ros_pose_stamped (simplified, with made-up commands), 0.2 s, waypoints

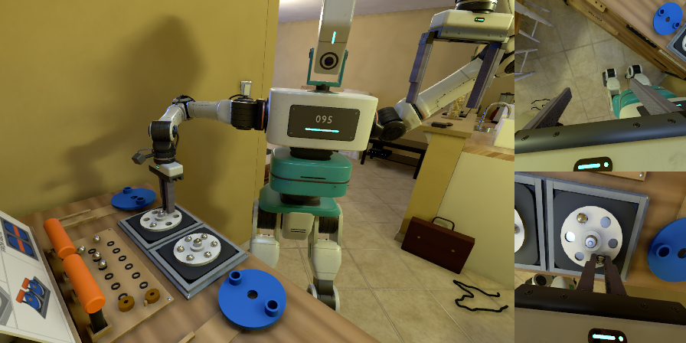R 172 -471 842, 0 0 -100, -64 -77 0, 17. L 294 220 1249, 0 0 -100, 0 -100 0, 128. Base. Camera 866 -182 1272, -93 0 -37, -3 100 7
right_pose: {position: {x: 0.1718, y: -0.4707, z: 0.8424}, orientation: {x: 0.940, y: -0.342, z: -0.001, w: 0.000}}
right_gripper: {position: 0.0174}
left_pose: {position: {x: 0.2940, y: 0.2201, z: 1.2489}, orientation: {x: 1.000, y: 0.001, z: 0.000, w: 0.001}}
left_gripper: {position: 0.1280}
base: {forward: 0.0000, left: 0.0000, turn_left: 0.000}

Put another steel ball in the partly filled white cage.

right_pose: {position: {x: 0.1717, y: -0.4707, z: 0.8424}, orientation: {x: 0.940, y: -0.342, z: -0.001, w: 0.000}}
right_gripper: {position: 0.0284}
base: {forward: -0.0003, left: 0.0000, turn_left: 0.000}
